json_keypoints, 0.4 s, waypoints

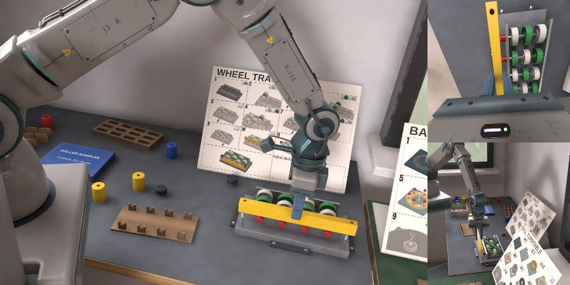R 103 -564 99, 0 -1 -100, 90 -43 0, 16. Base. Camera -526 -219 648, 85 -20 -50, -19 -98 7
{"arm": {"points": [103.4, -563.0, 219.4, 86.6, -555.9, 99.4, 119.4, -571.6, 99.4]}, "base": [0.0, 0.0, 0.000]}

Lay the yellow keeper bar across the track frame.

{"arm": {"points": [102.0, -564.1, 210.3, 90.9, -558.0, 90.2, 116.7, -569.9, 90.5]}}
